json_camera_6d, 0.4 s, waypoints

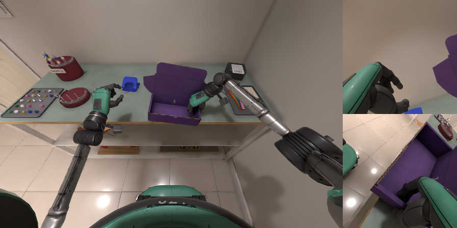R 139 -6 633, 14 60 79, -99 10 10, 8, tips 15 39 124, 23 62 124, 6 61 124, -10 44 55, -23 42 51. L -228 -97 507, 23 -42 88, 11 91 40, 12, tips 15 -27 124, 15 -66 125, 6 -43 73, -10 -40 65, -21 -39 59. Base. Head 0 46. Camera 1302, 0 -61 -79
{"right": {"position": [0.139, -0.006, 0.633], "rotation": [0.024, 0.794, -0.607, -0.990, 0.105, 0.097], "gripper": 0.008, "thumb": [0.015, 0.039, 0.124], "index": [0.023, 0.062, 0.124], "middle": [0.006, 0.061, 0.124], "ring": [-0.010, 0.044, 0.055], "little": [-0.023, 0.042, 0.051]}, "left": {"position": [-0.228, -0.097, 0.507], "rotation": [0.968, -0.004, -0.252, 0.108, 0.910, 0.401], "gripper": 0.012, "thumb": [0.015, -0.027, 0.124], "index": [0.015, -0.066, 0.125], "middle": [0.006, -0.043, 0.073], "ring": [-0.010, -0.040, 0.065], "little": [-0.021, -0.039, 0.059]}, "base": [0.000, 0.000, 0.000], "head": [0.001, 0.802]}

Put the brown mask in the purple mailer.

{"right": {"position": [0.140, -0.005, 0.635], "rotation": [0.022, 0.792, -0.610, -0.990, 0.103, 0.097], "gripper": 0.001, "thumb": [0.016, 0.048, 0.121], "index": [0.023, 0.059, 0.124], "middle": [0.006, 0.057, 0.122], "ring": [-0.011, 0.043, 0.056], "little": [-0.022, 0.042, 0.051]}, "left": {"position": [-0.306, -0.003, 0.524], "rotation": [0.965, -0.245, 0.091, 0.163, 0.839, 0.520], "gripper": 0.017, "thumb": [0.015, -0.025, 0.124], "index": [0.014, -0.069, 0.126], "middle": [0.006, -0.043, 0.075], "ring": [-0.010, -0.040, 0.067], "little": [-0.021, -0.039, 0.060]}, "base": [0.000, 0.000, 0.000], "head": [0.001, 0.801]}
